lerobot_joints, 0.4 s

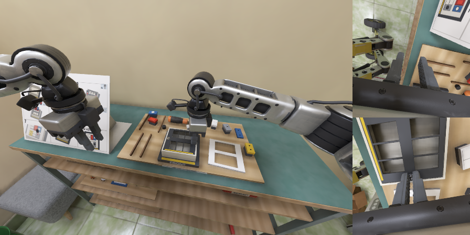R joints 84 14 -81 91 -96 98 161, 428 -2 874, 0 0 -100, 100 9 0, 8. L joints 111 77 -95 131 -76 99 -36, 311 288 942, 0 1 -100, 100 -1 0, 28. Torso joints 319. Base. Camera 125 14 1206, 78 13 -61, 17 -99 0
{"right_j1.pos": 84.1, "right_j2.pos": 14.0, "right_j3.pos": -80.9, "right_j4.pos": 91.4, "right_j5.pos": -95.6, "right_j6.pos": 97.7, "right_j7.pos": 161.3, "right_grip.pos": 7, "left_j1.pos": 110.9, "left_j2.pos": 76.9, "left_j3.pos": -94.6, "left_j4.pos": 131.0, "left_j5.pos": -76.2, "left_j6.pos": 99.0, "left_j7.pos": -35.7, "left_grip.pos": 25, "t1.pos": 319.5, "forward.pos": 0.0, "left.pos": 0.0, "turn_left.pos": 0.0}

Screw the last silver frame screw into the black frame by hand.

{"right_j1.pos": 85.9, "right_j2.pos": 14.2, "right_j3.pos": -79.6, "right_j4.pos": 91.4, "right_j5.pos": -93.7, "right_j6.pos": 99.5, "right_j7.pos": 159.9, "right_grip.pos": 24, "left_j1.pos": 108.8, "left_j2.pos": 64.9, "left_j3.pos": -95.7, "left_j4.pos": 123.7, "left_j5.pos": -77.7, "left_j6.pos": 98.1, "left_j7.pos": -14.4, "left_grip.pos": 43, "t1.pos": 319.5, "forward.pos": -0.2, "left.pos": 0.0, "turn_left.pos": 0.0}
